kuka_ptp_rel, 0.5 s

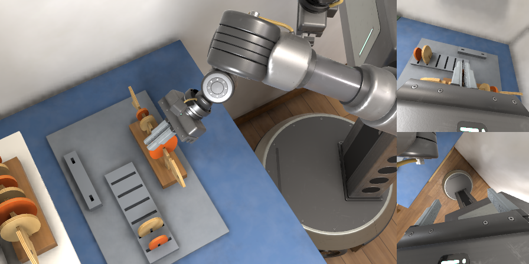R joints 153 -14 -93 101 -67 61 -146, 274 62 388, 1 -23 -97, -9 -97 23, 110. L joints 119 -3 -142 119 -76 -30 59, 587 228 177, 72 40 -57, 48 -87 0, 6. Torso joints 722. Base. Camera 495 737 1277, -1 -44 -90, -100 0 1

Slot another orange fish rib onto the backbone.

R: PTP_REL {A1 -0.04, A2 -0.07, A3 -0.08, A4 -0.07, A5 0.01, A6 -0.02, A7 -0.06}
L: PTP_REL {A1 -3.09, A2 -1.24, A3 -2.02, A4 -1.54, A5 0.50, A6 -1.93, A7 1.45}
L: GRIP(0.0)
